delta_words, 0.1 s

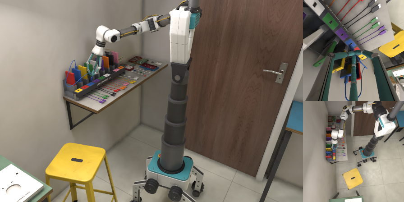R -373 772 1597, -31 94 -13, -11 -17 -98, 0, tips 0 -1 199, 5 4 201, -5 4 201. Base. Camera 1737, 2 52 85, 100 -4 0

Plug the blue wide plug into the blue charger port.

R left 9 down 4 away 5 tipnear 10 ccw 10 tipleft 5 open 39t500521490i471481483m531481483 B500500500
